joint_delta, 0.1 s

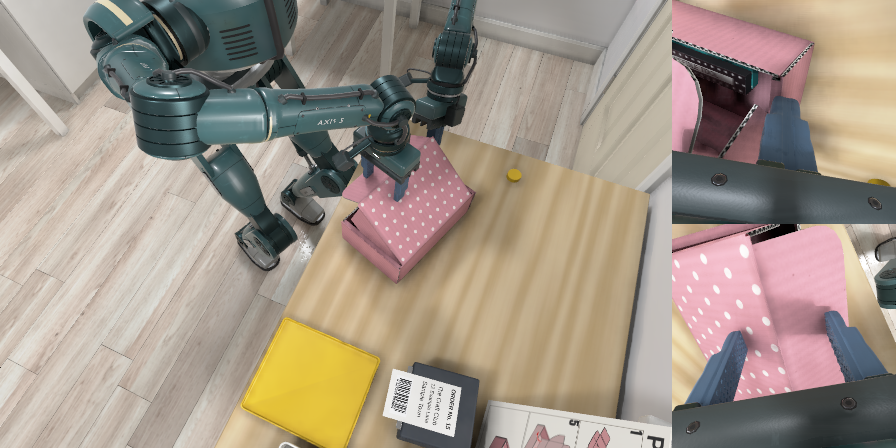R joints 115 16 -118 94 114 -69 -20, 457 -44 153, 1 0 -100, -100 4 -1, 65. L joints 88 49 -99 112 83 -54 59, 459 114 85, 21 -39 -90, 14 92 -37, 0. Torso joints 301. Base. Camera 723 -426 865, -34 32 -88, 74 67 -4

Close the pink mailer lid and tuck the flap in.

R520499477551422553563499 L496496496496494501503500 B500500500
